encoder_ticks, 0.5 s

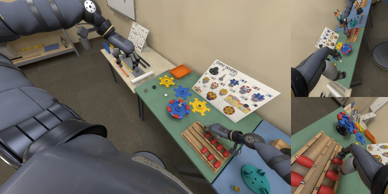R joints 41 59 -73 91 94 -35 -49, 468 -257 846, 0 0 -100, 46 89 0, 19, tips 15 31 124, 23 65 125, 6 65 125, -9 40 62, -21 40 55. L joints -17 109 23 112 138 -63 -51, 422 298 1230, 0 -1 -100, -31 95 -1, 49, tips 15 -15 124, 24 -79 126, 6 -79 125, -10 -41 66, -22 -40 59. Torso joints 820. Base. Camera 115 34 1522, 51 28 -81, 47 -88 0
2510,2721,1212,3086,3116,1654,1491,19,15,31,124,23,65,125,6,65,125,-9,40,62,-21,40,55,1860,3293,2312,3320,3614,1336,1463,49,15,-15,124,24,-79,126,6,-79,125,-10,-41,66,-22,-40,59,820,0,0,2048

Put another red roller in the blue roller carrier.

2520,2694,1254,3163,3136,1702,1530,4,16,44,120,23,59,123,6,59,123,-10,41,57,-21,41,52,1860,3292,2311,3321,3614,1336,1463,50,15,-15,125,24,-79,126,6,-80,125,-10,-41,66,-21,-39,59,821,0,0,2048
